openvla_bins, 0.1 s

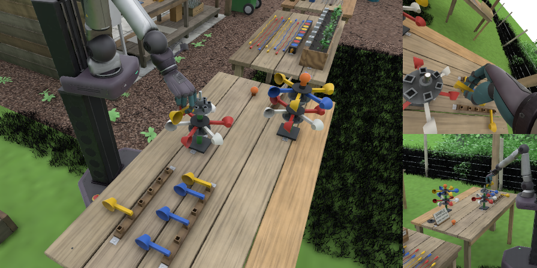R -52 -92 952, 0 75 66, 74 45 -51, 7, tips 15 35 124, 24 56 125, 6 56 125, -10 43 56, -22 41 51. Base. Camera 827, 2 -75 -66

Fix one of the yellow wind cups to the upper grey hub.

132 123 133 127 120 121 0 128 128 128 128 128 128 128 128 128 128 128 128 128 128 128 128 128 128
